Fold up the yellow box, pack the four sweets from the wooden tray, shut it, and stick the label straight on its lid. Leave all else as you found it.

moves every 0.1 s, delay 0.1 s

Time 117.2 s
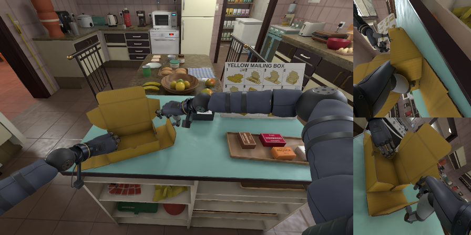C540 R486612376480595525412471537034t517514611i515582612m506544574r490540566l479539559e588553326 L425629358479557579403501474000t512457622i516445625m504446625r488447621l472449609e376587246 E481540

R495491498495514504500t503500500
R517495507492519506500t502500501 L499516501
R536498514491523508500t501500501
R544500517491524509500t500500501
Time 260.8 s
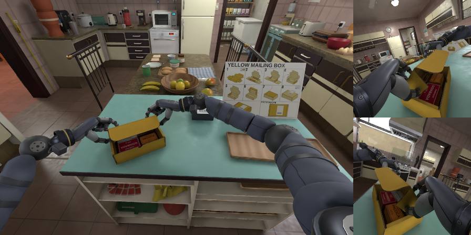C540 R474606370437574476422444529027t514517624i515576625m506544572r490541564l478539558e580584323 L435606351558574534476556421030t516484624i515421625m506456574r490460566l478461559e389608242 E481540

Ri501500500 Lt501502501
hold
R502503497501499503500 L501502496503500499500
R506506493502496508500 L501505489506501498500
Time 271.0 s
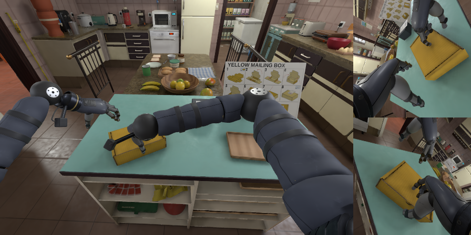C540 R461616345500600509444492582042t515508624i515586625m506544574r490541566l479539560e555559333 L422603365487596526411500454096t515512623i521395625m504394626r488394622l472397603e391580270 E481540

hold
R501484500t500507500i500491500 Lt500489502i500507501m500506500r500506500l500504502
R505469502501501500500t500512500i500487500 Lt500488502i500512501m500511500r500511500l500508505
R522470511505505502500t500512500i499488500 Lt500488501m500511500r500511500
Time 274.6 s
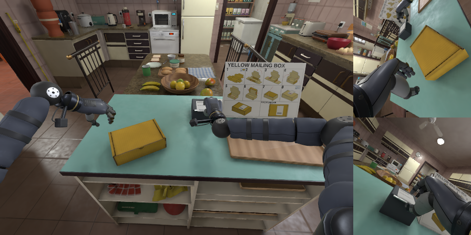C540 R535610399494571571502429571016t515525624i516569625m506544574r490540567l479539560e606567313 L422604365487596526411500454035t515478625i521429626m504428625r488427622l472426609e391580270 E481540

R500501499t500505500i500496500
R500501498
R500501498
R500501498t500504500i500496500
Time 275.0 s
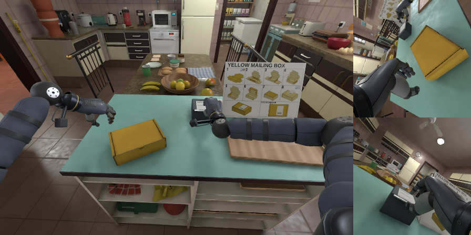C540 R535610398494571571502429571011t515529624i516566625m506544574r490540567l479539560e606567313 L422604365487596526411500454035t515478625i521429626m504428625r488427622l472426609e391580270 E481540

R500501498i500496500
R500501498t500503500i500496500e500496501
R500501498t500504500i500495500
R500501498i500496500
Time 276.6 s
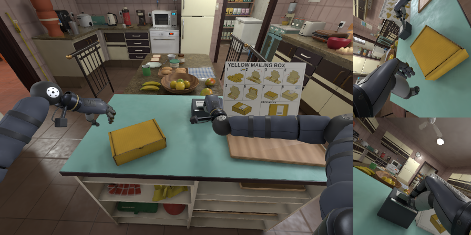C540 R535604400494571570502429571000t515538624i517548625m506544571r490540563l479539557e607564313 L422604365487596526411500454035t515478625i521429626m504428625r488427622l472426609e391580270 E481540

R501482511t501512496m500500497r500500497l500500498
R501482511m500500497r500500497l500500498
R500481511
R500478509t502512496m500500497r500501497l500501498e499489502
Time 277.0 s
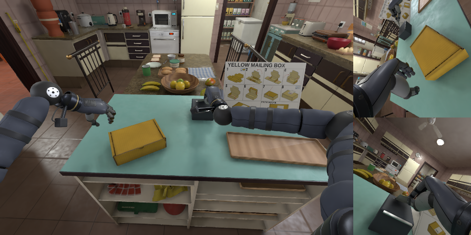C540 R535596404494571570502430571000t515538624i517548625m506544567r490540560l479540554e606562313 L422604365487596526411500454035t515478625i521429626m504428625r488427622l472426609e391580270 E481540

R500475507
R501473505m500500497l500501498
R501474504
R500483502i501495498m500501498r500501499
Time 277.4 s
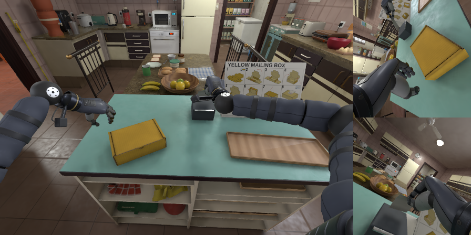C540 R536585408494571571502429571000t515538624i517548625m506544564r490541557l478541552e606557313 L422603365487596526411500454035t515478625i521429626m504428625r488427622l472426609e391580270 E481540

R500494500
hold
R500500500r499501499l500501499
R497500498 L501499498498499500500
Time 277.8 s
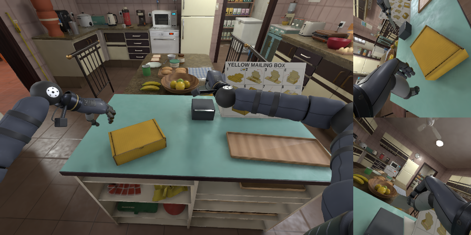C540 R535582408494571571502429571000t515538624i517548625m506545563r490542557l478541551e606556313 L422603365487596526411500454035t515478625i521429626m504428625r488427622l472426609e391580270 E481540

R479501488500497501500 L505496488490499497500
R461502477500494502500e488500510 L510494477482498493500
R453503472500494502500e484500513 L512493473478497492500
R452503472499494502500e482502514 L511493474479498492500
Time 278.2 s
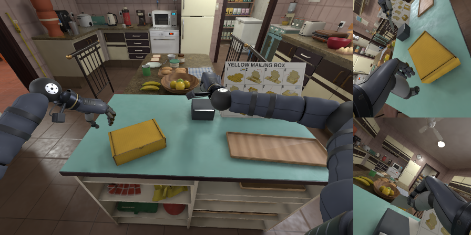C540 R524583401489570570500429571000t515538624i517548625m506545563r490542556l478542551e602557317 L425602357493599507412497452035t515478625i521429626m504428625r488427622l472426609e392578272 E481540

R452504472499493502500e478503515 L507496484487499495500
R452503472499493502500e477504515
R453503472499493502500e475503515
R453503473499493502500e472504515 L500500500
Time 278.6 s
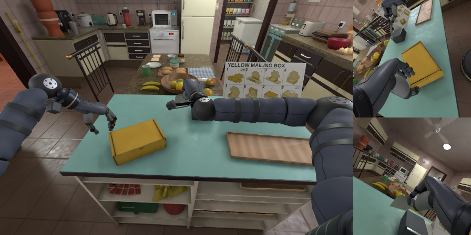C540 R502584388479571567495430572000t515538624i517548625m506545563r490542556l478542551e592559323 L428601351499600492413495452035t515478625i521429626m504428625r488427622l472426609e392577273 E481540

R453502473500493501500e469504515
R455503474500493501500e469504513 Le499498500
R456502474499493502500e468505511
R457502474499494502500e467505511
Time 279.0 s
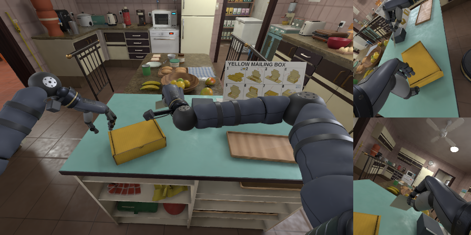C540 R482585376471571564488431571000t515538624i517548625m506545563r490542556l478542551e578560329 L428600351499600492413495451035t515478625i521429626m504428625r488427622l472426609e392576273 E481540

R459504475499494502500t503513496r500501500e466505509
R459503477499494502500e467506507
R459501477500494502500e466503506
R463503477500494501500
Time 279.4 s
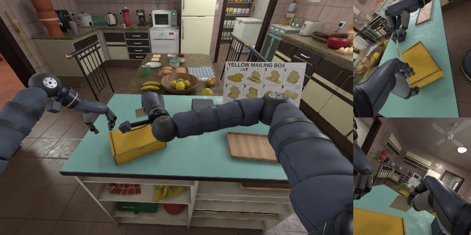C540 R463586365463571560484431571000t515539624i517549625m506545563r490543556l478542551e562562333 L428600351499600492413495451035t515478625i521429626m504428625r488427622l472426609e392577273 E481540

R477501486
hold
hold
hold
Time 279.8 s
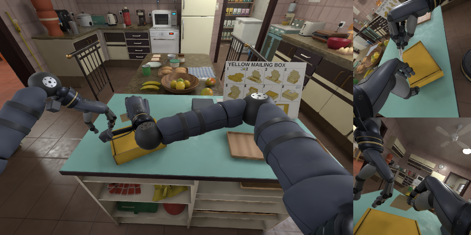C540 R455586360460570559482431570000t515539624i517549625m506545563r490543556l478542551e557563333 L428600351499600492413495452035t515478625i521429626m504428625r488427622l472426609e392576273 E481540

hold
hold
L499501499
hold
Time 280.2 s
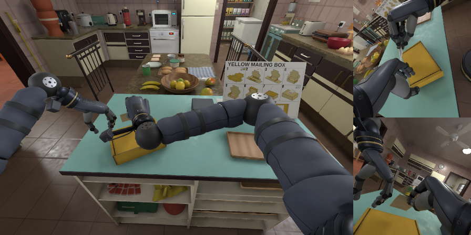C540 R455586360460570559482431570000t515539624i517549625m506545563r490543556l478542551e557563333 L428600351499600492413495452035t515478625i521429626m504428625r488427622l472426609e392576273 E481540

hold
hold
R500510498 L502501501
R500521496500501500500 L503503502
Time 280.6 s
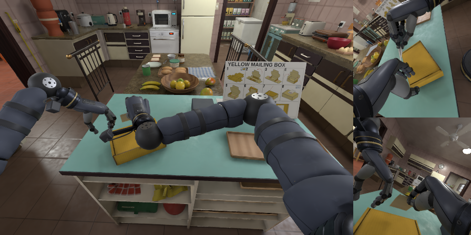C540 R455588360460570559482431570000t515539624i517549625m506545563r490543556l478542551e557564333 L428600351499600492413495451035t515478625i521429626m504428625r488427622l472426609e392576273 E481540

R501523496e496512498 L504504503
R502519496e498509498 L504504503
R503516493e501507499 L504504503
R504515491t504516494i501495498 L504504503
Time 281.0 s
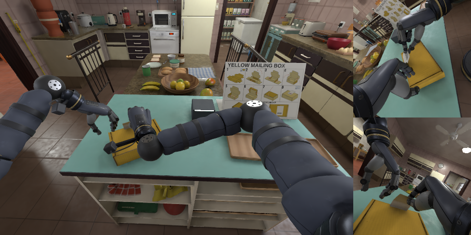C540 R456598357461570559482431570000t515538625i517549625m506545563r490543556l478542551e556569332 L430603352499600492413495451035t515478625i521429626m504428625r488427622l472426609e394577274 E481540

R504512491t503514495i500497498 L503503503
R504513491t502511496i500498499 L503503503
R505513491 L504503503
R504514492 L504503502
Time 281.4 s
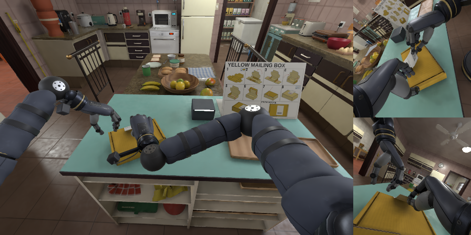C540 R458603354461570559482431570000t515539624i517549625m506545563r490543556l478542551e557573331 L431604354499600492413495452035t515478625i521429626m504428625r488427622l472426609e395578275 E481540

R504515493 L503504502500501500500
R503514493e499507498 L503504503
R502514494t503512496i501497499e499505499
R502512496 L501500500
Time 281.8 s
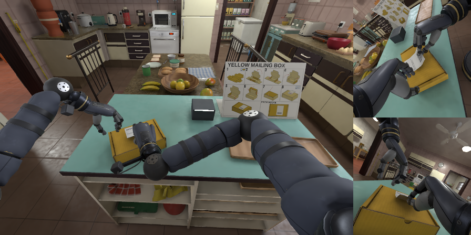C540 R459610351461570559482431570000t515539624i517549625m506545563r490543556l478542551e557577331 L432606355499600492412495452035t515478625i521429626m504428625r488427622l472426609e396578276 E481540

R501507498
Ri500496498
hold
Rt502512496
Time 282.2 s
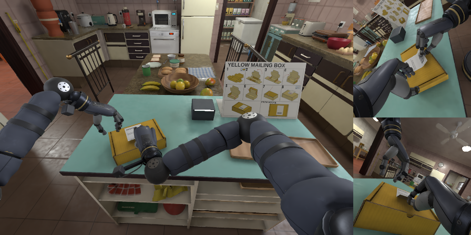C540 R459612350461570559482431570000t515539624i517549625m506545563r490543556l478542551e557578330 L432606355499600492412495452035t515478625i521429626m504428625r488427622l472426609e396578276 E481540

Rt503513495 L502500501
R500499499i501495498 L510502505
L519504509500499500500
Rt503513495 L523505511
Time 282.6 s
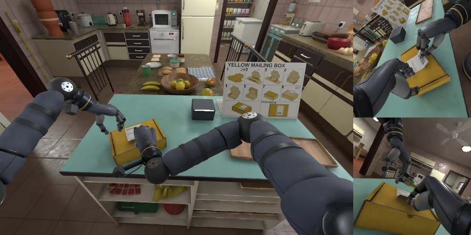C540 R459612350461570559482431570000t515539624i517550625m506545563r490543556l478542551e557578330 L437607357499600491413495452035t515478625i521429626m504428625r488427622l472426609e399578278 E481540

L522505511
L521506509
L519508508
L512512506500499500500
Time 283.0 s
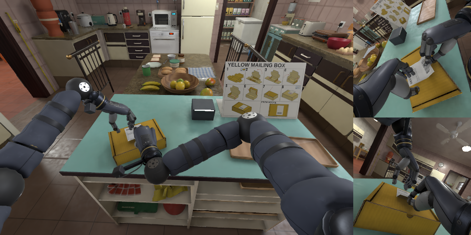C540 R459612350461570559482431570000t515539624i517550625m506545563r490543556l478542551e557578330 L446610361499600491413495452035t515478625i521429626m504428625r488427622l472426609e406578282 E481540

L505514503
L501515500
L500514499
L499512499m500499501
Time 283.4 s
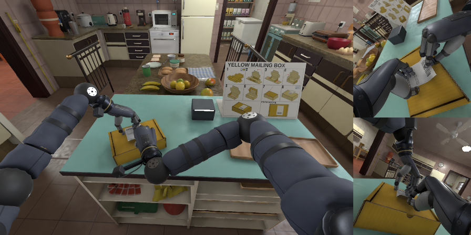C540 R459612350461570559482431570000t515539624i517550625m506545563r490543556l478542551e557578331 L447614363500600492413496451033t515478625i521430625m504430624r488428622l472426609e407581283 E481540

Li500498500
Li501497500m500498502
Lm500497503r499499500
Rt503510497i501496499 Li501496501m500496503
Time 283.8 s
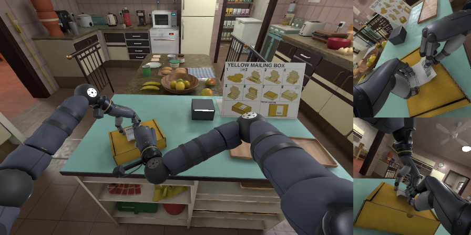C540 R459612350461570559482431570000t515539624i517550625m506545563r490543556l478542551e557578331 L448614363500600493413497451032t515478625i521430625m504431624r488428622l472426609e407581283 E481540

R499499501t501503499i500499500 Li500496501r499499500
R499498502t500499500i500501500 Li500495501m500495503
R499497503t500497500i499502500 L498511498m500494503
R499497503t500497500i499503501 Lm500494504r501500500
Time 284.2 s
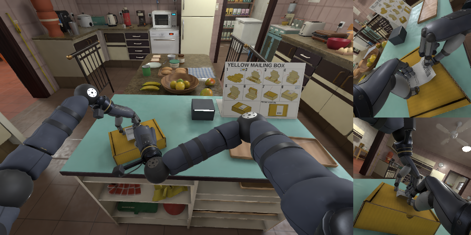C540 R459611351461570559482431570000t515537624i517549625m506545563r490543556l478542551e557578331 L447614363500600493413497451033t515478625i521430625m504430624r487427622l472426609e407581283 E481540

R499498503t500497500i499506502 Li500495501m500494504
R500498503t501488500i498519502m500499505r500498503l500498503 Lm500493504
R500498503t501483499i498518500m500499506r500497504l500499504 Li500495501
R499498504t501484499i499512499r500499505l500499504
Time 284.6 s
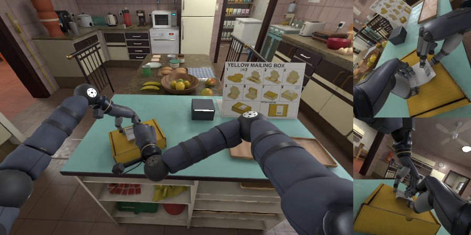C540 R459610352461570559482431570013t514526625i515563627m506544567r490541558l478541553e557577331 L447614363500600494413497451034t515478625i521428625m504430624r488427622l472426609e407581283 E481540

R499498503t501488499m500498504r500499503 Lm500492504
R499498502i500500499m500499504l501498504
Rr500500502 Lm500491504
R500499500t502499500m500500502r500500502
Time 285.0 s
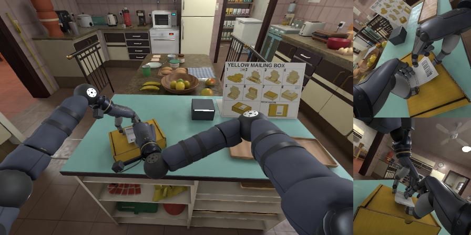C540 R458609353461570560482431570024t514516624i515567625m506543572r490540562l478539557e557577331 L447614363500600494413497451034t515478625i521428625m504430624r488427622l472426609e407581283 E481540

R501500497t502501500m500500502r500500502l501500502
R503501493t502502500m500501502r500500502 Lm500490505
R504502491t501503500r500500502
R505503493t499507501r500500502 Li499497501
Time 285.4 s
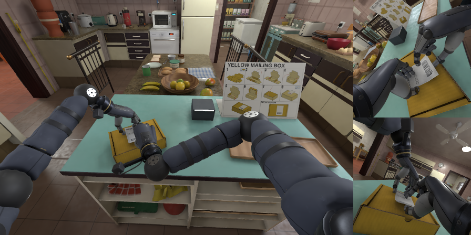C540 R460609351460570560482431570023t516517624i515568625m507543574r490540564l479539559e558577331 L447614363500600494413497451035t515478625i521425626m504429625r488427622l472426609e407581283 E481540

R505503492t499509501e501499500 Lm500489504
R507501490 Li499500500
R511497490 Li500501500
R516494492 Lm500488504
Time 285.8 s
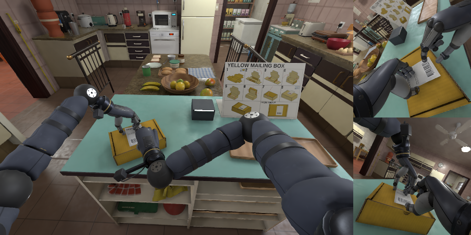C540 R463609346461570559482431570014t515526625i515568625m507543574r490540566l479539559e560578331 L447614363500600494413497451036t515478625i521425626m504429625r488427622l472426609e407581283 E481540

R521489496 Li500502500
R522487500e522487500 Li500503500
R514492501e514491500 Lm500487504
Li500504499
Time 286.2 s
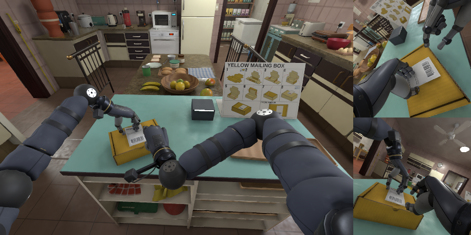C540 R471604344460570560482431570014t515526625i515568625m507543574r490540566l479539559e568574331 L447614363500600494413497450035t515478625i521425626m504430625r488427622l472426609e406581283 E481540

R499501502 Li500504499
Li500504499m500486504
Li500501500
Li500499500
R500501503 Lm501486504
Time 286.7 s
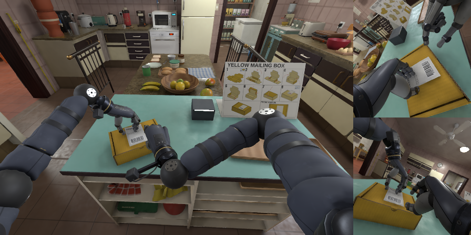C540 R471604344461570559482431570014t515526625i515568625m507543574r490540566l479539559e568574331 L447614363500600494413497450034t515478625i521429625m504429625r488427622l472426609e407581283 E481540

R500502504
Lm501485504
Lm500485504
hold
Lm500485504
R502500503499499499500t500494500i500506501 L500509499m500485504
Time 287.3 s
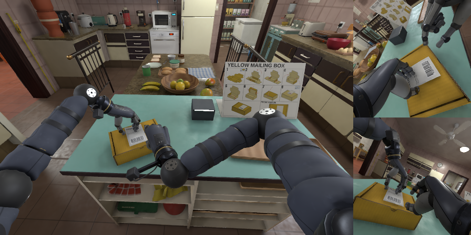C540 R472604345461570559482431570014t515526625i515568625m507543574r490540566l479539559e568574331 L447614363500600494413497450034t515478625i521428625m504429625r488427622l472426609e407581283 E481540

R512497507499497497500t500488500i500512501 L500500499
R521493509499495496500i500511500 L502493495m500485504
R525490509498494496500e537479491 L508494487
R524490508498493495500e536476489 L510498481m500502499
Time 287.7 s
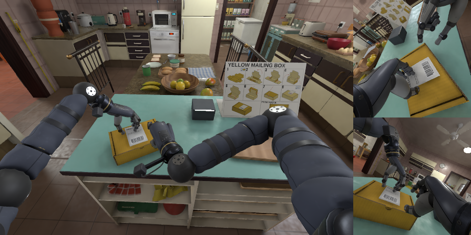C540 R478602346461573556475433570030t515516625i515578626m507544574r490540566l479539559e581568327 L448612361499600492413495451041t515478625i521428625m504415629r488427622l472426609e405581281 E481540

R523490507499493494500 L507504484m500512497
R523491508499494495500 L503510491m500513497
R524491509498494495500 L501513497m500509498
R524491509498494495500 L500514500m500505499
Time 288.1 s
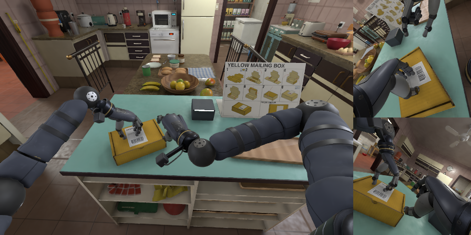C540 R488599350462577551463437568032t515514625i515580625m507544574r490540566l479539559e597560321 L451614356499600492413495451036t515478625i521428625m504425625r488427622l472426609e403585279 E481540

R523491509499494495500 L499513499
R519493508499494496500 L497508498
R510496505 L497499498m500501502
L499492495i501499500e496493501
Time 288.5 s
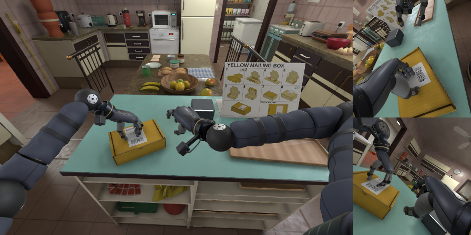C540 R498595354463580546454441566032t515514625i515580625m507544574r490540566l479539559e607556313 L451614356500600493413496451035t515478625i521428625m504428624r488427622l472426609e403585279 E481540

R499500501500500499500 L505491487
Re498496502 L509496481
L507504485m500499500
L504509492i500501500
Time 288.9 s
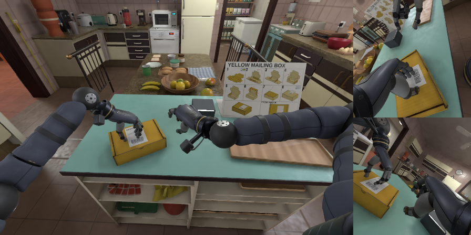C540 R498595354463581546453441566032t515514625i515580625m507544574r490540566l479539559e607555313 L454613350499600492413495451035t515478625i521428625m504429626r488427622l472426609e400586276 E481540

L501513497
L500512500
L499511499
L498510499m500497502
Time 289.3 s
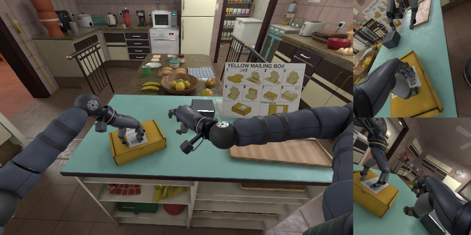C540 R498596354463581546453441566032t515514625i515580625m507544574r490540566l479539559e607556313 L455616349500600493413496451033t515478625i521429625m504431624r488428622l472426609e400588275 E481540

Li500499501m500496503
hold
Lm500495503r499499500
Lm500494503
Li500498500
Lm501493503
R499500500 Lr500501500
Lm501492504
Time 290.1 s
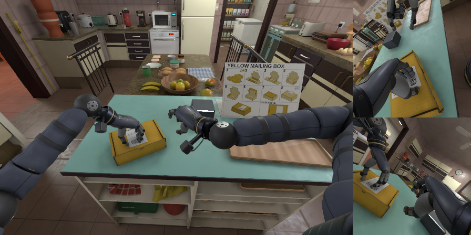C540 R498595354463581546453441566032t515514625i515580625m507544574r490540566l479539559e607556313 L455615349500600493413497451033t515478625i521429625m504430624r487427622l472426609e400588275 E481540

hold
Lm500492504
Li499498500m500491504
Lt500502500i499497500m500489504r500498500l500498500
L499501500t500508500i499490501m500481504r500492500l500492500
L499487499i500489500m500480503
